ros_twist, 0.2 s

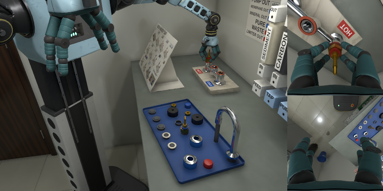R 366 -187 445, 0 0 -100, 0 100 0, 112, tips 19 -66 131, 19 66 131, -19 66 131, -19 -66 131. L 264 711 105, 0 0 -100, -100 5 0, 25, tips 19 20 131, 19 -20 131, -19 -20 131, -19 20 131. Base. Camera 717 -435 586, -56 66 -51, 79 61 -7

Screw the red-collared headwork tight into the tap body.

right_twist: {linear: {x: 0.000, y: 0.000, z: 0.000}, angular: {x: 0.00, y: 0.00, z: 0.00}}
right_gripper: {position: 0.112}
right_thumb: {thumb_x: 0.000, thumb_y: 0.000, thumb_z: 0.000}
right_index: {index_x: 0.000, index_y: 0.000, index_z: 0.000}
right_middle: {middle_x: 0.000, middle_y: 0.000, middle_z: 0.000}
right_ring: {ring_x: 0.000, ring_y: 0.000, ring_z: 0.000}
left_twist: {linear: {x: 0.000, y: 0.000, z: 0.000}, angular: {x: 0.00, y: 0.00, z: 0.00}}
left_gripper: {position: 0.013}
left_thumb: {thumb_x: 0.000, thumb_y: -0.010, thumb_z: 0.000}
left_index: {index_x: 0.000, index_y: 0.000, index_z: 0.000}
left_middle: {middle_x: 0.000, middle_y: 0.000, middle_z: 0.000}
left_ring: {ring_x: 0.000, ring_y: 0.000, ring_z: 0.000}
cmd_vel: {linear: {x: 0.000, y: 0.000}, angular: {z: 0.00}}
